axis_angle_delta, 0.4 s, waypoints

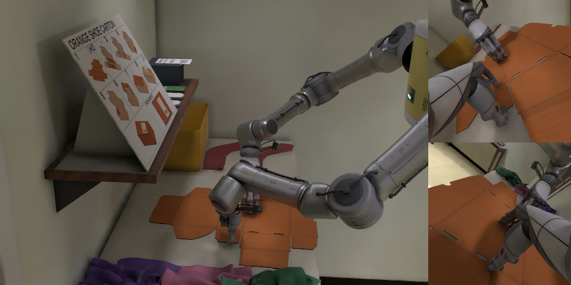R 548 -187 21, 0 0 -100, 7 100 0, 99, tips 9 -6 133, 25 109 136, 6 109 135, -11 109 131. L 620 9 11, -1 -10 -100, 6 99 -10, 35, tips 14 -16 126, 16 -87 127, 7 -47 80, -10 -44 71. Base. Camera 673 1338 803, 0 -94 -35, -100 -1 1

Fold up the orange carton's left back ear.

right position: -1.4 0.5 -0.3; rotation: 0.00 0.03 -1.00 3.2; gripper: 9.9; thumb: 0.0 0.0 0.0; index: 0.0 0.0 0.0; middle: 0.0 0.0 0.0; ring: 0.0 0.0 0.0
left position: -0.1 -0.1 -0.3; rotation: -0.93 0.36 -0.05 0.4; gripper: 3.2; thumb: 0.1 -0.3 0.0; middle: 0.0 0.0 0.0; ring: 0.0 0.0 0.0
base: 0.0 0.0 0.0
